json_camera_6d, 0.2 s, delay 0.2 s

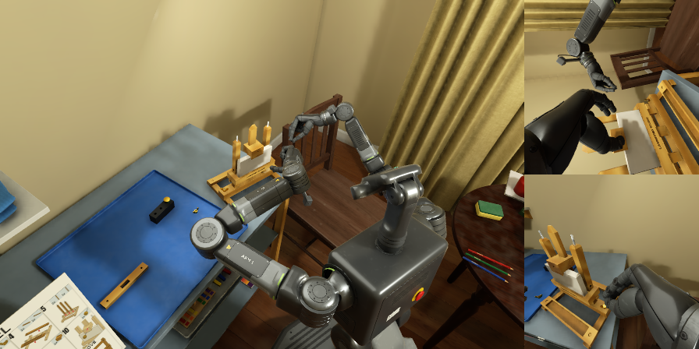R 121 -142 1462, -55 82 18, -76 -58 30, 0, tips 14 40 123, 24 49 125, 6 49 125, -10 41 60, -21 40 54. L 60 -43 1310, -60 -4 80, -66 58 -47, 48, tips 15 -14 125, 24 -76 125, 6 -77 126, -10 -40 66, -21 -39 60. Base. Camera 1137, 7 -69 -72
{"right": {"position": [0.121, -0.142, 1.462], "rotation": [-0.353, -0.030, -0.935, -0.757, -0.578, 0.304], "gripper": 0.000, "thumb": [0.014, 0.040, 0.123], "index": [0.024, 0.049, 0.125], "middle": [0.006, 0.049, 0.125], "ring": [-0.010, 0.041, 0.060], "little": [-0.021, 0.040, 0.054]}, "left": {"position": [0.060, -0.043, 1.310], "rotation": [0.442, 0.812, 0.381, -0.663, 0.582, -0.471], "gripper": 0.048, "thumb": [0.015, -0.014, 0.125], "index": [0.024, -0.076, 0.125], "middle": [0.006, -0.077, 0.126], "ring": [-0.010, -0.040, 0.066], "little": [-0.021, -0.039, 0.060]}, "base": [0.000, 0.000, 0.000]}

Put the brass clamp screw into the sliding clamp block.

{"right": {"position": [0.120, -0.142, 1.461], "rotation": [-0.352, -0.030, -0.935, -0.757, -0.579, 0.304], "gripper": 0.000, "thumb": [0.013, 0.042, 0.123], "index": [0.024, 0.049, 0.125], "middle": [0.006, 0.048, 0.125], "ring": [-0.011, 0.041, 0.060], "little": [-0.020, 0.039, 0.055]}, "left": {"position": [-0.044, -0.001, 1.298], "rotation": [0.760, 0.539, 0.363, -0.337, 0.804, -0.490], "gripper": 0.037, "thumb": [0.015, -0.019, 0.125], "index": [0.024, -0.073, 0.125], "middle": [0.006, -0.072, 0.126], "ring": [-0.010, -0.041, 0.066], "little": [-0.021, -0.039, 0.059]}, "base": [0.000, 0.000, 0.000]}
